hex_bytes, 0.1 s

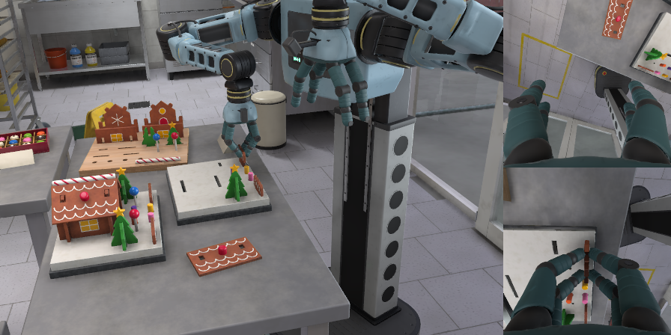R -47 492 1205, -1 100 1, 96 0 27, 1, tips 18 -9 130, 19 8 131, -19 8 131, -19 -10 131. L 120 262 823, 0 100 0, -56 0 83, 112, tips 19 66 131, 19 -66 131, -19 -66 131, -19 66 131. Base. Camera 563, -2 41 91, 100 4 0

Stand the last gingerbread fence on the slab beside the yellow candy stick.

7FD801818800800800FFF800800800800800800800800800800800800800800800800800800000800800800800800800800800800800800800800800800
